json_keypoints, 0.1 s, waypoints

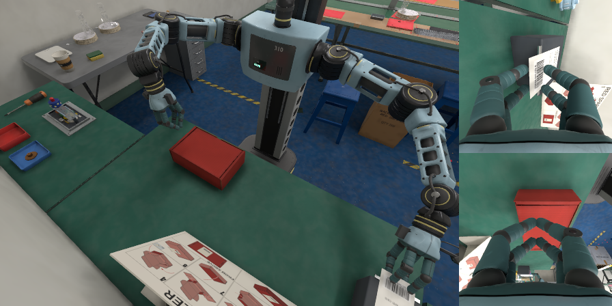R 563 -123 964, 1 30 -95, -100 -3 -2, 0, tips 19 -5 130, 19 8 130, -19 7 131, -19 -6 130. L 582 651 882, 82 2 -57, 57 2 82, 22, tips 19 20 131, 19 -19 130, -19 -17 131, -19 18 130. Base. Camera 893 361 1489, -50 -37 -78, -58 81 -1
{"right": {"points": [562.3, -159.3, 1078.7, 572.9, -122.6, 964.5, 552.9, -123.2, 964.2], "thumb": [18.8, -5.2, 130.1], "index": [18.6, 7.8, 130.2], "middle": [-18.6, 7.5, 130.5], "ring": [-18.6, -5.6, 130.2]}, "left": {"points": [483.6, 647.6, 950.9, 593.8, 651.0, 899.1, 569.8, 650.0, 864.8], "thumb": [18.6, 19.5, 130.9], "index": [18.6, -18.6, 130.3], "middle": [-18.6, -17.5, 130.8], "ring": [-18.6, 17.6, 130.4]}, "base": [0.0, 0.0, 0.000]}

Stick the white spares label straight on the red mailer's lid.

{"right": {"points": [561.3, -158.5, 1078.9, 572.5, -121.7, 964.7, 551.7, -122.5, 964.4], "thumb": [18.9, -2.8, 129.1], "index": [18.6, 2.7, 129.0], "middle": [-18.6, 4.3, 129.4], "ring": [-18.6, -2.2, 128.6]}, "left": {"points": [486.1, 647.2, 950.7, 596.8, 651.0, 899.8, 572.1, 650.1, 864.3], "thumb": [18.6, 20.1, 131.2], "index": [18.6, -19.9, 130.9], "middle": [-18.6, -19.2, 131.4], "ring": [-18.6, 19.4, 131.1]}, "base": [0.2, -0.1, 0.000]}
